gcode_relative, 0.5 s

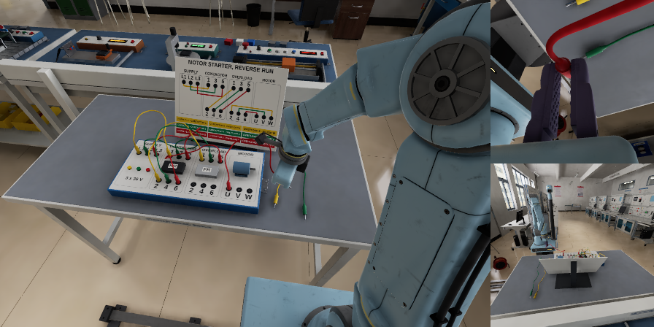R 412 144 969, 2 8 -100, 96 -28 0, 10. Base. Head 8 50. Camera 16 195 1479, 64 9 -77, 14 -99 0

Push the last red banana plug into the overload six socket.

G91 G1 X8.2 Y88.7 Z10.2 A22.4 B-6.4 C-20.8 S0.0
